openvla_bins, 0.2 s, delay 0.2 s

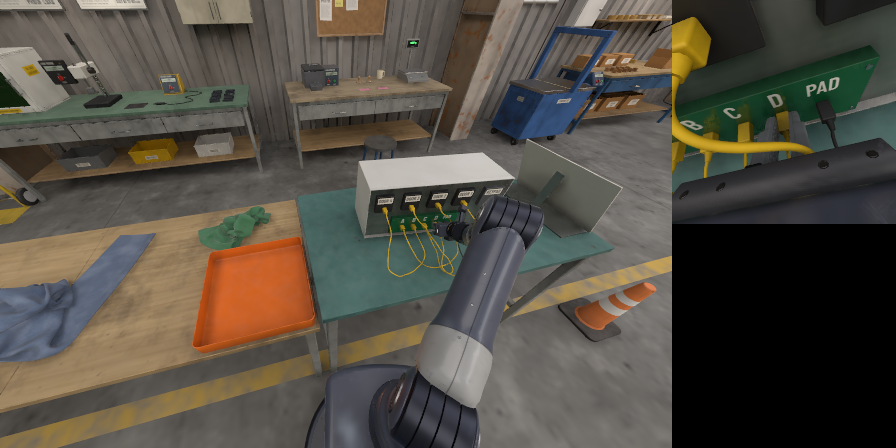R 436 3 969, -9 -16 98, 99 -9 8, 15. Base. Head 0 45. Camera 760, 0 -71 -70

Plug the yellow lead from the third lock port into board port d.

128 128 128 128 128 128 62 128 128 128 128 128
